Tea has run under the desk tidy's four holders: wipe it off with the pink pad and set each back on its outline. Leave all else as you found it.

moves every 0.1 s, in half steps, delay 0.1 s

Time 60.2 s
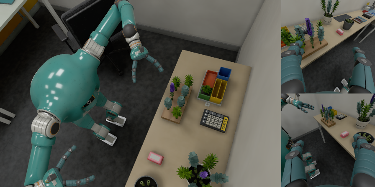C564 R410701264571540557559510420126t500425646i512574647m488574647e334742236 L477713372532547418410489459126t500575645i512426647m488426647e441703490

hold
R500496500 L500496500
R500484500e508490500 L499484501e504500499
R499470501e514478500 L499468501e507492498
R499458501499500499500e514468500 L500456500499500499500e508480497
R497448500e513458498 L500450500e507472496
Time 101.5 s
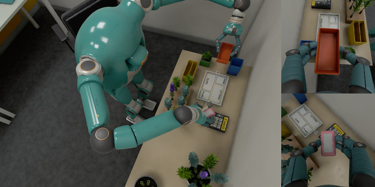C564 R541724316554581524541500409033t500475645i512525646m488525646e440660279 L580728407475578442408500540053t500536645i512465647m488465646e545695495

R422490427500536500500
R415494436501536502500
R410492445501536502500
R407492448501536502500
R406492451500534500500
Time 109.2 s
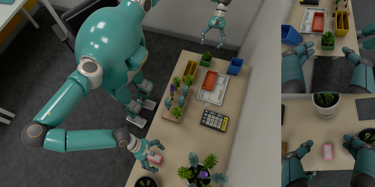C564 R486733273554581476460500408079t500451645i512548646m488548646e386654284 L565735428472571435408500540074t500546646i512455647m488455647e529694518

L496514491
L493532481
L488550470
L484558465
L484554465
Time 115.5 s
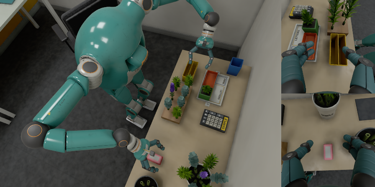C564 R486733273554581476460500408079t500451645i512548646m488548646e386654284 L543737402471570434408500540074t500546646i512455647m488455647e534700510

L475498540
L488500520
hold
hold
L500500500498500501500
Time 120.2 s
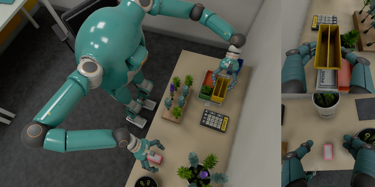C564 R486733273554581476460500408079t500451645i512548646m488548646e386654284 L570742363471569434408500540053t500536645i512466646m488466646e549709466

L497516508
L497520508
L498522505
L499520503
L500518500t500487497i500510498m500510498
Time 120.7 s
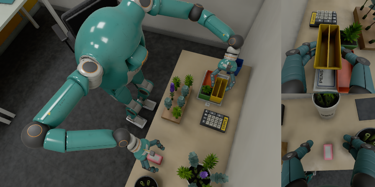C564 R486733273554581476460500408079t500451645i512548646m488548646e386654284 L570747365471569434408500540053t500536645i512466646m488466646e548712467

L500512500t500495500i500503500m500503500
L500506500t500501500i500499500m500499500
Lt500502500i500498500m500498500
Lt500503500i500497500m500497500
Lt500504500i500496500m500496500
Lt500509500i500491500m500491500
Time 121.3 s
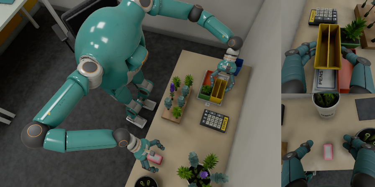C564 R486733273554581476460500408079t500451645i512548646m488548646e386654284 L570749365471569434408500540059t500539646i512463647m488463647e547712467

Lt500507500
Li500494500m500494500
hold
L501498502
L504488511
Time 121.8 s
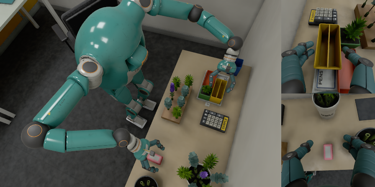C564 R486733273554581476460500408079t500451645i512548646m488548646e386654284 L570749365471569434408500540075t500547646i512455647m488454647e547712467

L511474522t500499500i500501500m500501500
L516456537
L521442550
L527440558
L535444564
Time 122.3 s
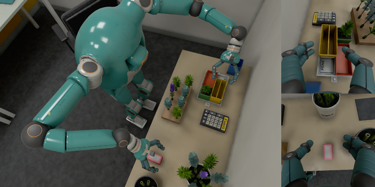C564 R486733273554581476460500408079t500451645i512548646m488548646e386654284 L575737376471569434408500540074t500546646i512455647m488455647e549706475

L545456566
L555472569502500499500
L561488569
L565496567
L561500562
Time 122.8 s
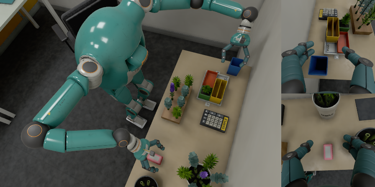C564 R486733273554581476460500408079t500451645i512548646m488548646e386654284 L590730394471570434408500540074t500546646i512455647m488455647e550699480

L554500556502502499500
L540500542
L525500527
L511502513
hold
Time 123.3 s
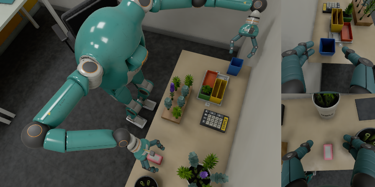C564 R486733273554581476460500408079t500451645i512548646m488548646e386654284 L600730404471570435409500541074t500546646i512455647m488455647e551696478

L500500500
hold
L500502500
L496516491
L493532481500498500500
L490544474
L489548472t500496500i500504500m500504500
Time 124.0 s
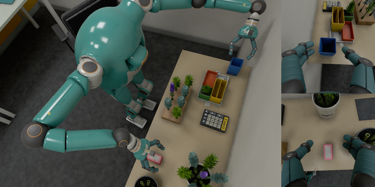C564 R486733273554581476460500408079t500451645i512548646m488548646e386654284 L599735402471570435408500540074t500546646i512455647m488455647e551699477

L491546478i500505500m500505500
L497534486t500495500i500505500m500505500
L498520494t500495500i500505500m500505500
L499508498t500495500i500505500m500505500
Lt500495500i500505500m500505500
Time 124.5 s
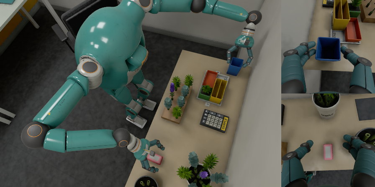C564 R486733273554581476460500408079t500451645i512548646m488548646e386654284 L597744398471570435408500540061t500540646i512461647m488461647e550703475

Lt500495500i500505500m500505500
L500500500t500499500i500505500m500505500
Lt500496499i500502499m500502499
L500498500t500489498i500507499m500506499
L497480499t500482496i500511498m500511498
L492460495i500512498m500513498
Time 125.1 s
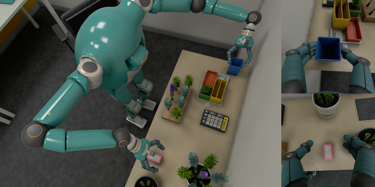C564 R486733273554581476460500408079t500451645i512548646m488548646e386654284 L597742397471570435408500540054t500536645i512465646m488465646e550702475

L475456480t500483496i500514497m500514497
L456464463m500514498
L439480448i500514498
L433492444
L446498454500500500500
